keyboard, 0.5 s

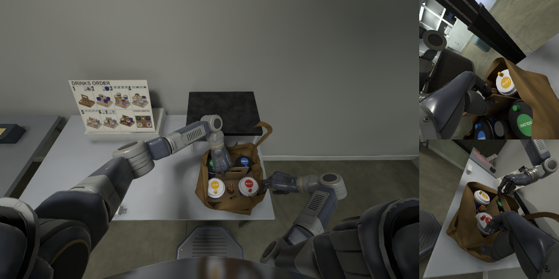R 267 717 211, -16 98 7, -92 -18 36, 30, tips 15 24 124, 24 69 125, 6 69 125, -10 40 66, -21 39 59. L 52 690 293, 22 98 3, -14 0 99, 0, tips 12 -38 124, 24 -50 125, 6 -52 125, -10 -43 56, -22 -42 51. Base. Head 0 56. Camera 882, 0 83 56, 100 0 0

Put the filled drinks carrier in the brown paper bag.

R> f22
